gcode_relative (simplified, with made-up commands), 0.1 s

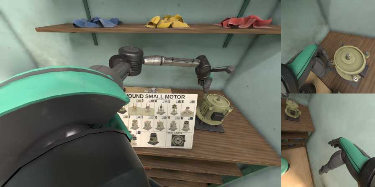R 259 -376 481, 0 0 -100, 99 14 0, 96, tips 15 -12 123, 21 106 124, 4 106 125, -13 107 122, -28 104 102. L 639 258 205, 3 -24 -97, -96 -28 4, 0, tips 18 -36 106, 19 -56 108, 6 -45 63, -10 -43 56, -22 -42 51. Base. Head 57 39. Camera 50 72 584, 42 65 -63, 84 -55 -1

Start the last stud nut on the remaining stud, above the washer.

T2 G91 G1 X0.5 Y-1.7 Z-3.3 A0.0 B0.0 C0.0 S0.0
